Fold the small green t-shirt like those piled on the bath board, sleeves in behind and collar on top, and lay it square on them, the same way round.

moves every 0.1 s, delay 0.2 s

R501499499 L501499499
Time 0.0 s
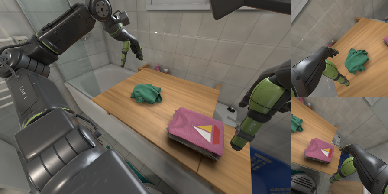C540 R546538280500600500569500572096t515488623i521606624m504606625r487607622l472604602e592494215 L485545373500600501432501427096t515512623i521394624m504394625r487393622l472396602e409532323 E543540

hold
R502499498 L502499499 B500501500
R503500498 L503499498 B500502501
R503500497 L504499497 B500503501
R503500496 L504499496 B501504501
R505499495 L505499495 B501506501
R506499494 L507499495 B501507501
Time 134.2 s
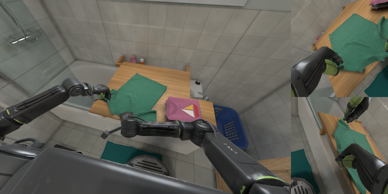C552 R471644311500600500462500593000t515550623i522554627m506550626r487547621l473549609e559602285 L440627347500600500447500415005t515463624i521443626m504443625r488442622l473440609e377576269 E512552

Rt500498498i500497499m499501500
Rt500501498i500497499
R500499499t500503499i500497500
R501498499500499501500m500499500 L501498499t500501500i500499500m500499500r500499500l500499500
R504494500 L502496500500501500500
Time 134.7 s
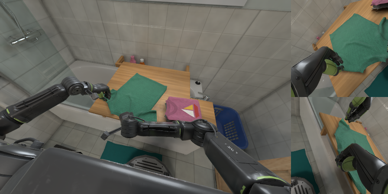C552 R471644311500600500461500592000t514544622i522552626m503551626r487551621l473553609e559602285 L439626347500600500447500415005t515463624i521443626m504443625r488442622l473440609e377576270 E512552

R509490503500498500500 L504494500500503500500t500503500i500497500m500497500r500497500l500497500
R515485506500496500500t501500500i499500500m500501500r500502500l500502500 L505493501500505501500i500497500m500497500
R520479508500495500500t501495500i500503500m500504500r500505500l499505500 L506491503500507501500t500505500i500495500m500495500r500495500l500495500
R525476511500495500500t500490500i501510501m500508500r500508500l501506500 L508489503500509500500i500496500m500496500
R527474513500494500500t500492501i500509502m500506500r500506500l500506500 L510488503500510499500t500505500i500495500m500495500r500495500l500495500
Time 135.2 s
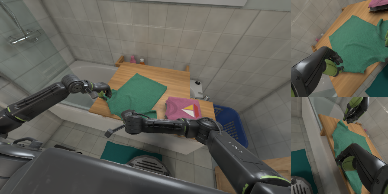C552 R476638313499600500456500590000t514543623i522552626m503552626r487553621l473555609e566599287 L441624348499600500442499419012t515467624i521440625m504440625r488439622l473437609e378577272 E512552

R528475514500493500500t500491501i499508500m501507500r500507500l500506500 L510489502500510500500t500504500i500496500m500496500r500496500l500496500
R529477515500493500500t501494501i499504499m501506500r500506500l499506500e530479505 L510489502500511500500t500505500i500495500m500495500r500495500l500495500
R530481515500494500500t501495500i499504499l500506500 L511491502500511500500l500497500
R530482516500494500500i499503499m500504500r500504501l500505500 L512493501501511500500t500504500i500497500m500497500r500497500l500497500
R530484517500494500500t501497500i499502499m500503499r500503500l500504500 L513493501501511500500t500502500i500498500m500498500
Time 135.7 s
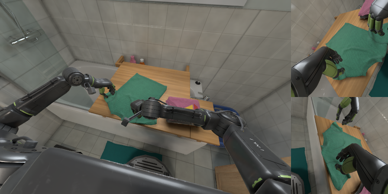C552 R491626321500600500446500584016t514531624i522563626m504562626r487563621l472564609e581589289 L446619350500600500427499432026t515473624i521433625m504433625r488432622l473430609e381580277 E512552

R531484519500495500500t500496500i500503499m500504499r500504500l500504500 L513493500500512500500t500503500i500498500m500498500r500498500l500498500
R531485519500495500500 L514494499500512500500i500498500
R531486519500495500500t500496500i500504500m500504500r500504500l500504500 L515494499500512500500t500503500i500498500m500498500r500497500l500498500
R531487520500495500500 L516494499500512500500i500498500m500498500r500498500l500498500
R532487521500495500500t500496500i500504500m500504500r500504500l500504500 L517494499500512500500t500502500i500498500m500497500r500498500l500497500
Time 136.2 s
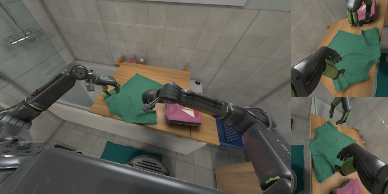C552 R505619330500600500438500578025t515527624i521567625m504566625r487567621l472569609e593583287 L452616350499600500415500447032t515477624i521430625m504430625r488430622l472428609e384583282 E512552

R532488522501495500500 L517495498500512500500m500498500
R532489522501495500500t500496500i500504500m500504500r500504500l500504500 L518495497500512499500t500502500i500498500m500498500r500498500l500498500
R533491523500495500500 L519496496500512500500
R533492523500495500500t500496500i500503500m500503500r500503500l500503500 L519497496500512500500t500502500i500498500m500498500r500498500l500498500
R531494522500496500500m500502500 L518497496500511500500
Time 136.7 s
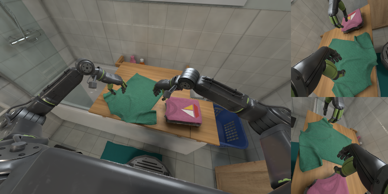C552 R522613342500600500431500572035t515522624i521572625m504572625r487573621l472575609e602576283 L460614350500600500405500468037t515479624i521427626m504427625r487427622l472424609e391586289 E512552

R527496520500497500500i500502500m500502500r500502500l500502500 L516498497500509500500t500502500i500498500r500499500
R520498515500497500500 L513498497500507500500
R514498510 L509498497500505500500
R507498504501499500500t501499501
hold
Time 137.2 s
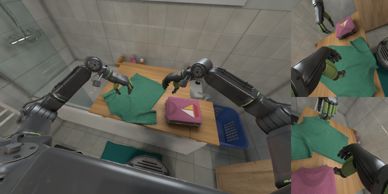C552 R536611354499600499426500567041t514519624i521575625m504575625r487576621l472578610e605572282 L469613349499600500401499485041t514481624i521425626m504425625r487425622l472423609e398589295 E512552

hold
L501499499
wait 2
R502500498 L501499499
R503499497 L503499498 B501501502
R505499496500501500500 L505499497501501500500 B502502504
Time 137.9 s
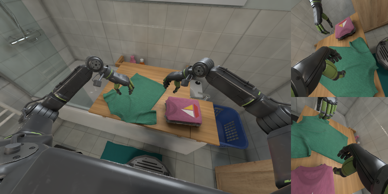C552 R536611354499600500426499567042t515518625i521575625m504575625r487576621l472578609e606573282 L469613348499600500401499485042t514482624i521425626m504425625r487425622l472423609e398589296 E512552

R507499495 L507499497501502500500 B503502506
R509499493500502500500 L509499497500502500500 B503503508
R512498491500502500500 L512498496500502500500 B504504510
R514499489500502500500e512495490 L514498495500502500500 B505505512
R515499487500503500500e513496488 L515499494500503500500 B506505513
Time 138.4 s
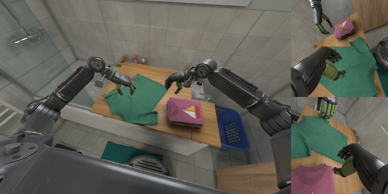C552 R539611352499600500427499568042t515518625i521575625m504575625r487576621l472578609e608573279 L472614348499600500401499487042t514482624i521425626m504425625r487425622l472423609e400589297 E512552

R517499486500503500500 L517499493500503500500 B507506515
R519499485500503500500 L519499493500503500500 B508507516
R520499484500504500500 L520499492500504500500 B508507518
R521499482500504500500 L521499491500504500500 B508507519
R522498480500504500500 L523498490500504499500 B509508521
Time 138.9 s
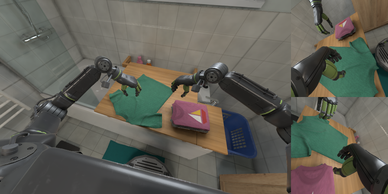C552 R549611345499600501431499572042t515518625i521575625m504575625r487576621l472578609e617571271 L482613345499600500400499493042t514482624i521425626m504425625r487425622l472423609e405591301 E512552

R523498479499504500500 L523499489500504500500 B510509522
R523500478499504500500 L524499489500505500500 B510509523
R523500478500504500500 L524499489500505500500 B510509523
R524498476500505500500 L525499487500505500500 B510510524
R524498474500505500500 L525499486501505500500 B511510524
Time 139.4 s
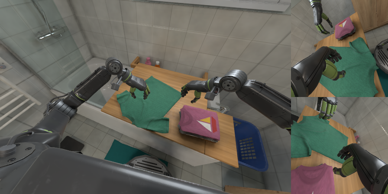C552 R560611336499600500436499577042t515518625i521575625m504575625r487576621l472578609e624570258 L493613340499600500400499501042t514482624i521425626m504425625r487425622l472423609e413593304 E512552

R523499474500505499500 L525499486501505499500 B511510524
R523499475499505499500 L524499486500505499500 B511510524
R523499475500505500500 L525499485500505500500 B511510525
R521499474500505500500 L524499485500504500500 B510509524
R520499474500504500500 L522499485500504500500 B510509523
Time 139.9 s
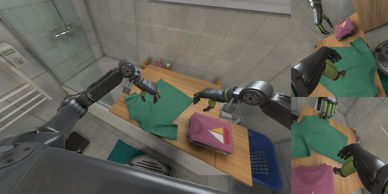C552 R574611322500600500444500583042t515518625i521575625m504575625r487576621l472578609e632564239 L508613333500600500401500511042t514482624i521425626m504425625r487425622l472423609e423595309 E512552

R519498474499504500500 L521498485500505500500 B510509523
R518498475499504500500 L520498485500505499500 B510509522
R516499476500504500500 L519499486500504499500 B509509522
R515499477500504500500 L518499486500504500500 B509508520
R514499478500504500500 L517499486500504500500 B508507519
